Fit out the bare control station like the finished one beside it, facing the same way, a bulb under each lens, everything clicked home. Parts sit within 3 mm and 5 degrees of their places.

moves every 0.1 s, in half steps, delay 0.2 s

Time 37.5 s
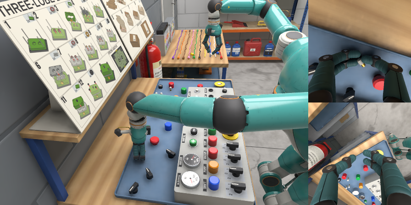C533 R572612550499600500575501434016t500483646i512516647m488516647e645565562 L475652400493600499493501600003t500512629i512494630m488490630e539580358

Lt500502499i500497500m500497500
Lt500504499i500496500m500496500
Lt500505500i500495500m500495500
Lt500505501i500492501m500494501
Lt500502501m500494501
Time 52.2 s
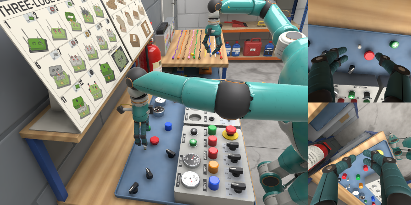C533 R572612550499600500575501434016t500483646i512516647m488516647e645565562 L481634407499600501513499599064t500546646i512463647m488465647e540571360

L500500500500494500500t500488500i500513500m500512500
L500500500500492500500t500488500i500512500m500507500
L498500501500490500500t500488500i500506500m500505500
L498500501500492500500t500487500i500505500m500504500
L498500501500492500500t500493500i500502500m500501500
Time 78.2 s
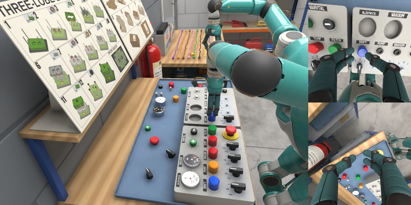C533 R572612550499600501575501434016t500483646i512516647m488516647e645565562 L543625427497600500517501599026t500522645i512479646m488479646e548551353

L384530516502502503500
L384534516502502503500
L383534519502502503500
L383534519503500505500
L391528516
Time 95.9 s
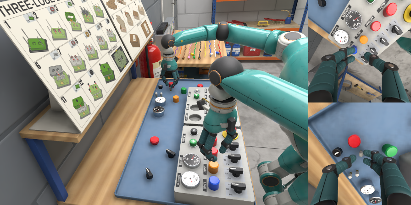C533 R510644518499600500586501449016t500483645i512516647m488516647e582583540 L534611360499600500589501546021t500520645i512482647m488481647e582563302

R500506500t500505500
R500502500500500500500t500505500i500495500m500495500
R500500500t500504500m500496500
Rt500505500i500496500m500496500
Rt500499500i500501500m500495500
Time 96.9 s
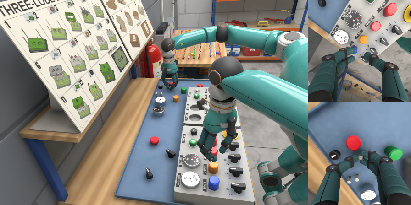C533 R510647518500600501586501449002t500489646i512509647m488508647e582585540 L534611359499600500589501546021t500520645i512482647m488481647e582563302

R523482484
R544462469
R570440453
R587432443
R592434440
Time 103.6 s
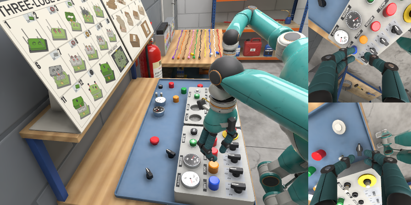C533 R581638500500600499586500448021t500480645i512518647m488518647e623571561 L535611360499600500589501546021t500520645i512482647m488481647e582563302

hold
hold
R500512500e495524503
R501526502e495546508
R501530502e493546504
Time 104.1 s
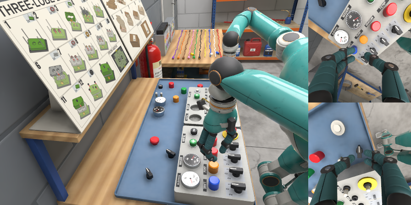C533 R581640500500600499586500448021t500480645i512518647m488518647e623572562 L534611359499600500589501546021t500520645i512482647m488481647e582563302

R498524501t500504500i500495499m500496500e496534505
R499516498501500502500i500494499m500495500e498520504
R500508500t500504500m500495500e498510501
Rt500505500i500495500m500495500
R500502500i500496500m500495500
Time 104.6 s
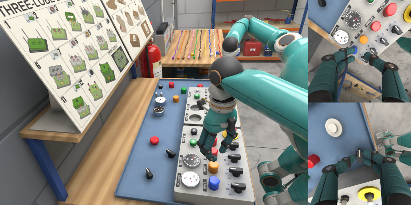C533 R581646500500600500586500448014t500483645i512514646m488515647e622582563 L534611360499600500589501546021t500520645i512482647m488481647e582563302

Rt500499500i500496500m500495500
Rt500502499i500498499m500498499
Rt500506497i500497498m500496498
Rt500510496i500495497m500495497
Ri500495498
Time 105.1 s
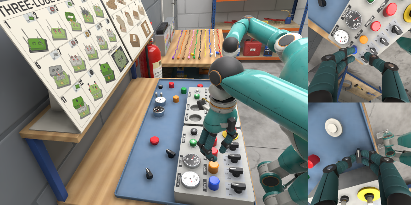C533 R581646500500600500586500448010t500484646i512511647m488511647e622582563 L534611359499600500589501546021t500520645i512482647m488481647e582563302

hold
R500496500
R500480500
R501460497500496500500i500494498m500494498
R499432487500476500500
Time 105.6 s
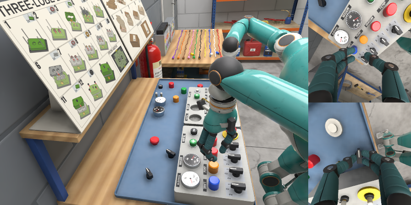C533 R581645500500600500586500448009t500486645i512512646m488512646e622582563 L534611360499600500589501546021t500520645i512482647m488481647e582563302

R494412474499452498500
R488414456499426498500
R485430439497408499500
R484460430497400499500
R482488427498400501500e404522448
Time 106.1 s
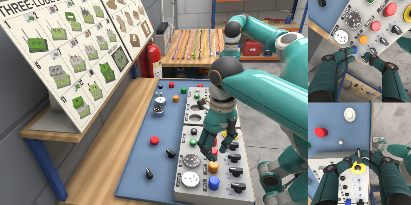C533 R579625493500600499599500490009t500486645i512511646m488512646e614579560 L534611360499600500589501546021t500520645i512482647m488481647e582563302

R480506423498400501500e412512443
R481514425498400501500e423508441
R484520430497400502500e436518447
R487522440496406500500e453506456
R491516458497428502500e471502471
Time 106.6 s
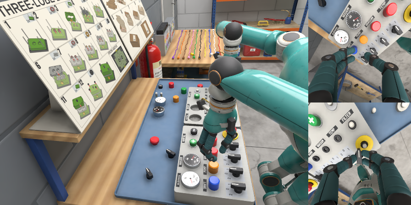C533 R574624472501600498565501576009t500486645i512511646m488512646e589583546 L534611359499600500589501546021t500520645i512482647m488481647e582563302

R495508475497454502500e483506480
R497508488498478501500
R499508498
R500506500
hold
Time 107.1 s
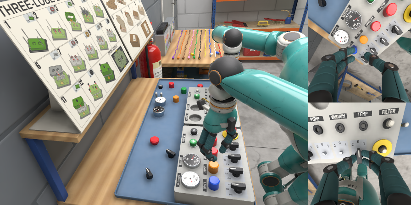C533 R572628464501600496522503597009t500486645i512511646m488512646e581585538 L534611359499600500589501546021t500520645i512482647m488481647e582563302

R500500500
hold
R500500500500498500500
R499502498503496498500
R500504496508496498500
R501508497
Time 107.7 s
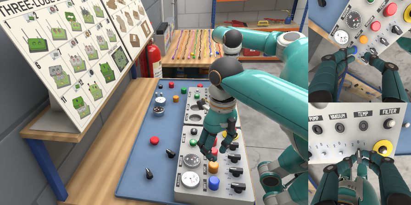C533 R572628464501600497521503598009t500486645i512511646m488512646e581586538 L534611360499600500589501546021t500520645i512482647m488481647e582563302

R500514500
R501516502
R499518503
R500512500
hold
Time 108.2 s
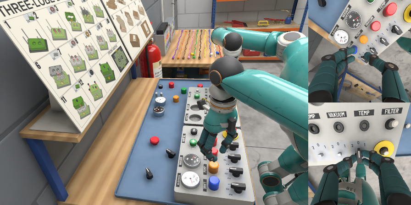C533 R572631463502600500520500598009t500486645i512511646m488512647e579587536 L534611360499600500589501546021t500520645i512482647m488481647e582563302

hold
hold
R503506501t500510496i500491496m500491496
R503510501t500520490i500483492m500483492
R503516501t500530482i500475486m500475487
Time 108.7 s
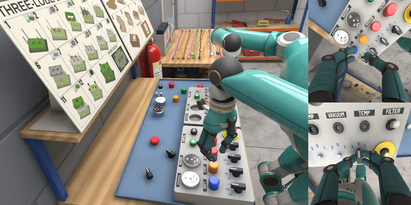C533 R572631463502600500520500598008t500486645i512512646m488512646e579587536 L534611360499600500589501546021t500520645i512482647m488481647e582563302

R503522501t500531481i500475486m500475487
R503528501t500530482i500475487
R503532501t500530482
R503530501
hold
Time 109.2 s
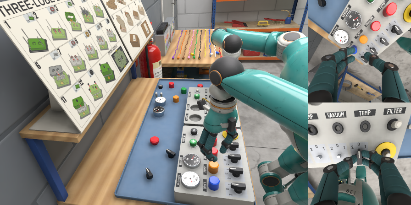C533 R572632463501600500520500598006t500488643i512511645m488511645e579588537 L535611359499600500589501546021t500520645i512482647m488481647e582563302

R504530502
hold
R504528502t500523488i500481492m500481492
R504512502t500508497i500493498m500493498
R504498502t500499500i500501500m500501500
R503496501t500498500i500502500m500502500
R503494501i500502500m500502500
R501476502
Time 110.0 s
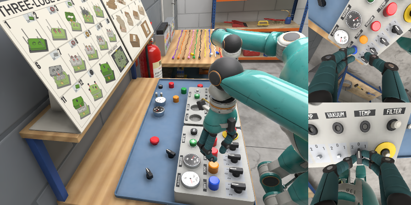C533 R572632463502600500520500598009t500486644i512511645m488511645e579588536 L534611359499600500589500546021t500520645i512482647m488481647e582563302

R491458505i500501500e507452503
R466454518500502500500i500502500m500502500e515448514
R439462530500506500500t500498501i500504501m500504501e516470516
R412484543500508500500t500497501m500504501e514496515
R395506554501510502500t500496502i500502501m500502501e511510514
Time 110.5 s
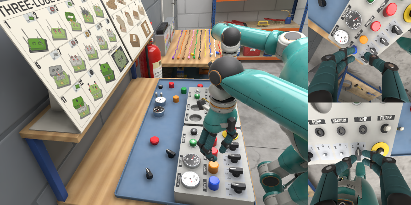C533 R569624465502600500521500598012t500485644i512514645m488513645e580581538 L534611359499600500589501546021t500520645i512482647m488481647e582563302

R390520557501514502500t500502500i500498500m500497500e504516507
R388528558501518502500t500501501i500499500m500499500e497516499
R388538558501520502500t500506498i500495498m500495498
R388542555500522504500t500499500i500501500m500501500
R388542555500520504500t500499501
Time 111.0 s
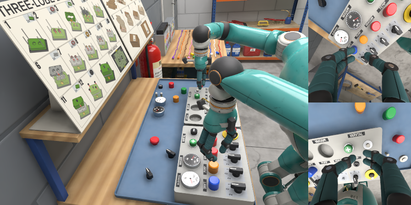C533 R541626480502600500532499595015t500483645i512515646m488515646e582582540 L534611360499600500589501546021t500520645i512482647m488481647e582563302

R387542556502518503500i500502501
R387538556502514503500t500499501
R393532550500510504500
R416522539500508504500
R443514525
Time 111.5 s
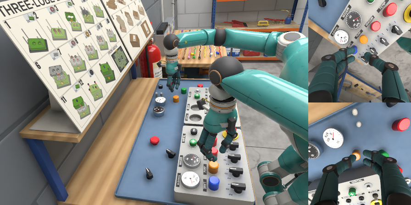C533 R511636496501600500548499588015t500483646i512516646m488515646e575587532 L534611360499600500589501546021t500520645i512482647m488481647e582563302

R470506513
R490502503501500502500
hold
hold
R500514500
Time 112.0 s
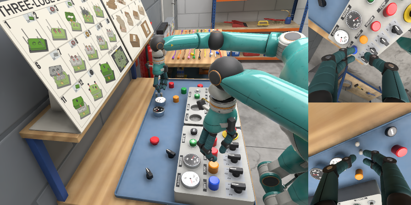C533 R497640503500600500551500586015t500483646i512516646m488515646e569588523 L534611360499600500589501546021t500520645i512482647m488481647e582563302

R498528501
R498532501
R500528500t500505500i500496501m500497501
R500518500m500496501
R500508500t500505500i500495500
